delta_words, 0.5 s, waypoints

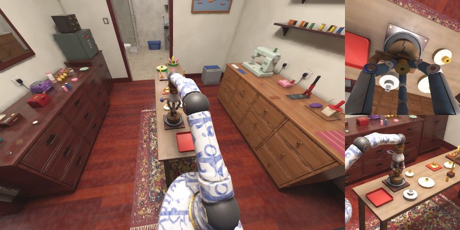R 8 571 635, -1 100 -1, 5 1 100, 26, tips 0 -21 147, 18 12 146, -18 11 146. Base. Head -1 46. Camera 1508, 0 70 71, 100 0 0

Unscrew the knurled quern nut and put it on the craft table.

R up 1 tipaway 1 ccw 64 tipleft 1 close 15t500514494i487487492m513490493 B500500500
